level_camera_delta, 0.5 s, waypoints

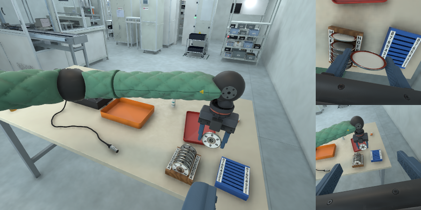R 72 66 1, 41 42 81, 91 -7 -42, 110. L 197 399 398, -1 100 -1, 89 1 -46, 67. Camera 1333, 1 54 84, 100 -2 0

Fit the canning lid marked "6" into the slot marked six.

R500500500500500500500 L591544462504502498495
